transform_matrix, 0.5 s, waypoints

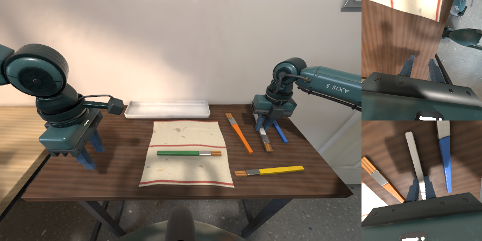R 506 -292 17, -1 0 -100, -13 -99 0, 15. L 329 204 94, 0 0 -100, -100 2 0, 38. Base. Head 0 41. Camera 114 0 392, 75 0 -66, 0 -100 0
right matrix: 0.991 -0.133 -0.007 0.506 -0.133 -0.991 0.004 -0.292 -0.007 -0.003 -1.000 0.017; gripper: 0.015
left matrix: -0.023 -1.000 0.005 0.329 -1.000 0.023 0.003 0.204 -0.003 -0.004 -1.000 0.094; gripper: 0.038
base: 0.000 0.000 0.000
head: 0.000 0.717

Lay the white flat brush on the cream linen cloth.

right matrix: 0.913 -0.408 -0.008 0.497 -0.408 -0.913 0.001 -0.258 -0.008 0.003 -1.000 0.056; gripper: 0.000
left matrix: -0.023 -1.000 0.005 0.329 -1.000 0.023 0.003 0.204 -0.003 -0.005 -1.000 0.095
base: 0.000 0.000 -0.001
head: 0.017 0.708
